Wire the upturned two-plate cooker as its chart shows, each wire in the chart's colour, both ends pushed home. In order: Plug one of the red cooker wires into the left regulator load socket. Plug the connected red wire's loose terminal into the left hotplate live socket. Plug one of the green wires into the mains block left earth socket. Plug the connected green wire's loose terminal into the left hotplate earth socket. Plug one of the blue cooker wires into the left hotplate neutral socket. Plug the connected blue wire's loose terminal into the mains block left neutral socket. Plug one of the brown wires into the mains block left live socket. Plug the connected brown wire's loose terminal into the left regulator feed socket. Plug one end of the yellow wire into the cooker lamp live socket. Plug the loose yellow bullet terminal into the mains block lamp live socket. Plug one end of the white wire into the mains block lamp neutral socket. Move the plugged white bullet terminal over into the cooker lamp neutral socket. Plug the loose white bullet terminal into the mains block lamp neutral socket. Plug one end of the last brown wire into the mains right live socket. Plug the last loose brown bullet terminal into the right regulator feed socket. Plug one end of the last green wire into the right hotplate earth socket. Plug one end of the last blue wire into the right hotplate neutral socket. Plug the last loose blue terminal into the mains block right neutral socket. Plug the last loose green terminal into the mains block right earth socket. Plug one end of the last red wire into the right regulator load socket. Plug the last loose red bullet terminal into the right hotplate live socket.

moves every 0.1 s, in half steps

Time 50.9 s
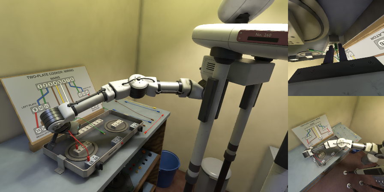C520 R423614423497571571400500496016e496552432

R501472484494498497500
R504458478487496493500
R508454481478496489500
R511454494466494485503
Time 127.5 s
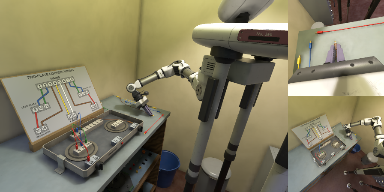C520 R524627511566570473462500407007e565544533

R500502500
hold
hold
hold
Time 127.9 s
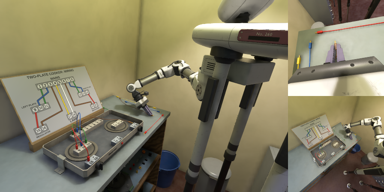C520 R524627511566570473462500407007e565544533

hold
hold
hold
hold
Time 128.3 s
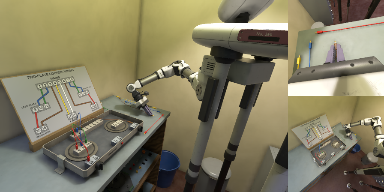C520 R524627511566570473462500407007e565544533

hold
hold
hold
hold
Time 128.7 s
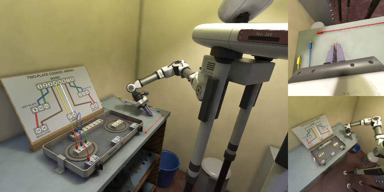C520 R524627511566570473462500407007e565544533

hold
hold
hold
hold
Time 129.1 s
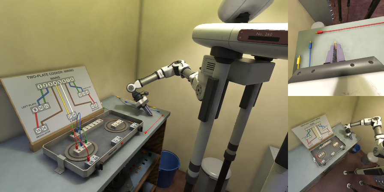C520 R524627511566570473462500407007e565544533

hold
hold
hold
hold
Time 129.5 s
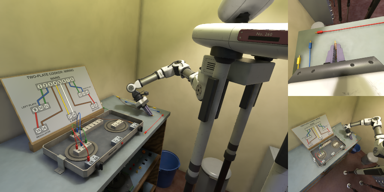C520 R524627511566570473462500407007e565544533

hold
hold
hold
hold
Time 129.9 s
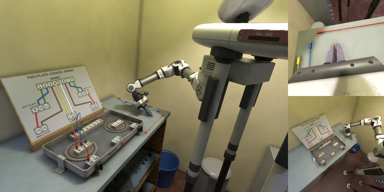C520 R524627511566570473462500407007e565544533

hold
hold
hold
hold
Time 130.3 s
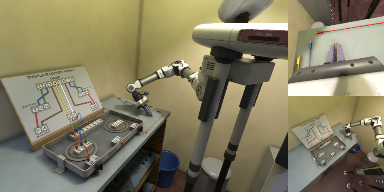C520 R524627511566570473462500407007e565544533

hold
hold
hold
hold
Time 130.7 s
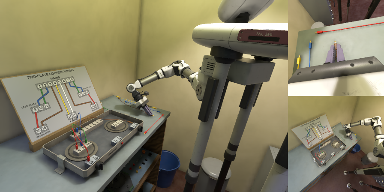C520 R524627511566570473462500407007e565544533

hold
hold
hold
hold
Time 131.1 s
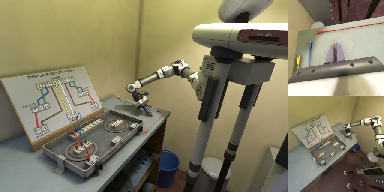C520 R524627511566570473462500407007e565544533

hold
hold
hold
hold
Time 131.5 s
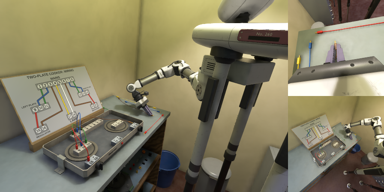C520 R524627511566570473462500407007e565544533

hold
hold
hold
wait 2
R500500502500500500510
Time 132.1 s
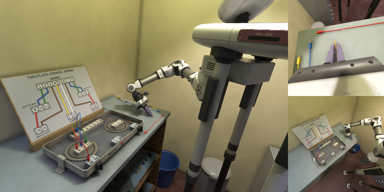C520 R524627511566570473462500407007e565544533

R500500502500500500509
hold
hold
hold
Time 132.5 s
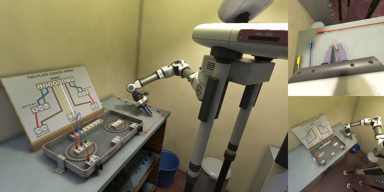C520 R524627512566570473462500407016e565544533

hold
R494490501
R484472507
R472456507499498504500e487472493
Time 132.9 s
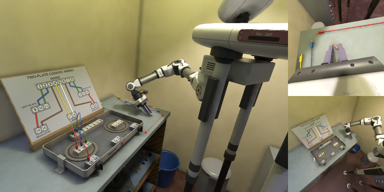C520 R523625512566570473462500407016e564543533

R465450501498494508500
R458444488500488512504
R449442472498484518500
R437442457499478524507e478466488
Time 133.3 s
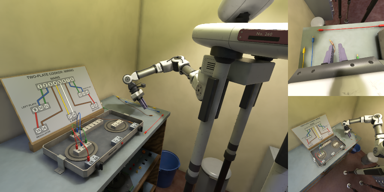C520 R513613509560577478471495404019e562537531

R425448447499474526500e471468484
R416458441501472527500e455472479
R411472436501470527500e449486478
R409480435503470527500e442490474
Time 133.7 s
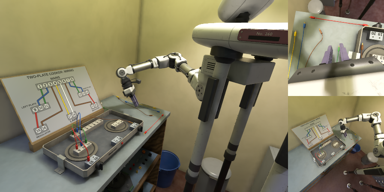C520 R496605497548587489492492401023e553532527

R409486433503470527500e439490470
R409484433503470525503e436490465
R411482434504468523500e432490460
R416480439506470522500
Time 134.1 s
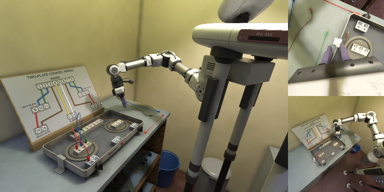C520 R481602485536593499512495401026e541530520

R427482447507474518500
R448496461506480513500
R474518479502488509500
R493528493501494504500
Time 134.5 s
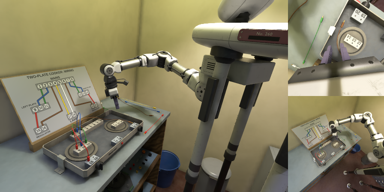C520 R470603477526596507526500404026e532530515

R500520500
hold
hold
hold
R496514499500504500500e496502497
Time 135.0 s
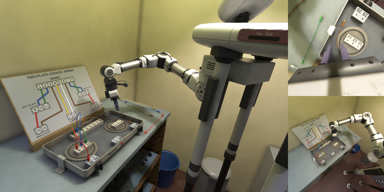C520 R470604477526596508527500404026e532531515

R492530498500508500497e491512496
R490548498500510500500e488524498
R492556498500510500500e488532500
R500560500e493530503
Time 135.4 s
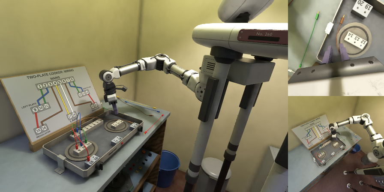C520 R468612477526596506521500402023e530535514

R508554502e501524506
R510542502e503520507
R508528502e503512505
R504514501
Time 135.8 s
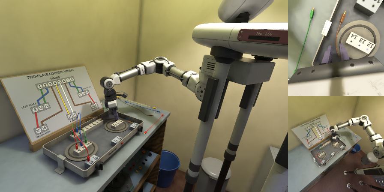C520 R469620477526596506520500402023e530540515

hold
hold
R500500500500500500477
hold
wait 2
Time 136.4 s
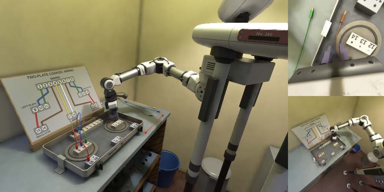C520 R470622477526596506520500402018e530540515

hold
hold
hold
hold
R495480495500504498500
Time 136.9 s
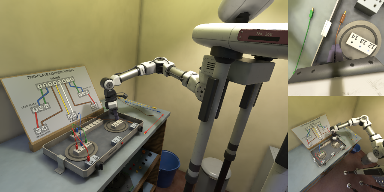C520 R470622477526596506520500402001e530540515

R490460490501504494500
R486442487502504490500
R484436487502498488500e473472470
R483432493505486487500
